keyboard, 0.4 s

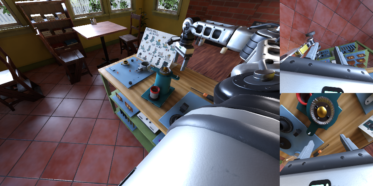R 241 339 558, 0 100 0, -21 0 98, 87. L -392 337 -2, 0 100 -1, -21 0 98, 52. Base. Head -42 47. Camera 1341, 0 73 68, 100 0 0

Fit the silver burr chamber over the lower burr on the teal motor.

R> d57 f70 w6 q27 z23
